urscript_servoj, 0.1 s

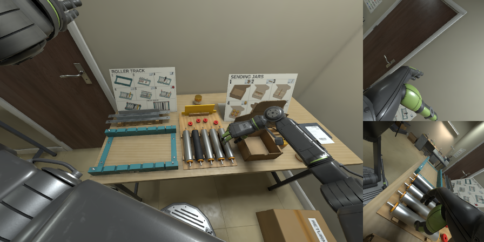R joints 58 29 -59 70 103 -82 -86, 492 -93 91, 2 15 -99, -42 90 13, 49, tips 15 14 124, 24 78 125, 6 79 125, -10 40 66, -21 39 60. L joints -7 105 59 143 48 -97 165, 382 341 622, 99 -15 3, -14 -99 -2, 96, tips 15 12 123, 21 -106 124, 4 -106 125, -13 -107 122, -28 -104 102. Torso joints 459. Base. Head 20 48. Camera 97 28 625, 62 23 -75, 34 -94 0
servoj([1.0043, 0.5022, -1.0332, 1.2204, 1.7935, -1.4292, -1.5006]) # right
rq_move(124) # right
set_thumb([0.015, 0.014, 0.124]) # right
set_index([0.024, 0.078, 0.125]) # right
set_middle([0.006, 0.079, 0.125]) # right
set_ring([-0.010, 0.040, 0.066]) # right
set_little([-0.021, 0.039, 0.060]) # right
servoj([-0.1236, 1.8244, 1.0283, 2.5019, 0.8294, -1.6959, 2.8800]) # left
rq_move(0) # left
set_thumb([0.015, 0.012, 0.123]) # left
set_index([0.021, -0.106, 0.124]) # left
set_middle([0.004, -0.106, 0.125]) # left
set_ring([-0.013, -0.107, 0.122]) # left
set_little([-0.028, -0.104, 0.102]) # left
set_torso([0.459])
set_base([0.000, 0.000, 0.0000])
set_head([0.3476, 0.8461])

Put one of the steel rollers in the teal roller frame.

servoj([1.0105, 0.4857, -1.0381, 1.1804, 1.7921, -1.4424, -1.5150]) # right
rq_move(153) # right
set_thumb([0.015, 0.020, 0.124]) # right
set_index([0.024, 0.074, 0.125]) # right
set_middle([0.006, 0.076, 0.125]) # right
set_ring([-0.010, 0.040, 0.065]) # right
set_little([-0.021, 0.039, 0.059]) # right
